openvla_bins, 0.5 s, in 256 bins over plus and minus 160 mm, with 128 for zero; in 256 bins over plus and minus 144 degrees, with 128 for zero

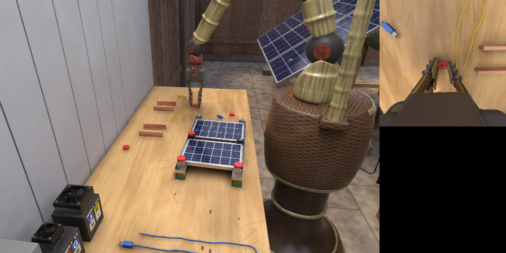R 28 -121 1390, 0 88 47, -99 -4 9, 24. Base. Camera 584, -1 -88 -47

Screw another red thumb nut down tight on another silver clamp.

132 124 51 128 105 116 27 128 128 128
